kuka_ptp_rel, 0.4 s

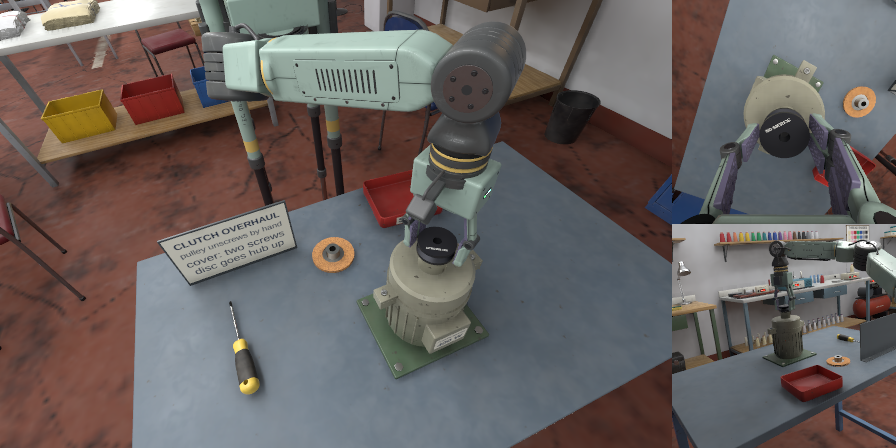R joints 28 115 -93 67 -66 98 100, 822 86 243, 0 0 -100, -87 -50 0, 62. Torso joints 617. Base. Camera 1074 -124 628, -66 16 -74, 32 95 -8

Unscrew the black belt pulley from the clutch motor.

PTP_REL {A1 0.07, A2 0.84, A3 -0.94, A4 0.07, A5 1.05, A6 -0.66, A7 46.69}
SET_torso({t1 -1.2})
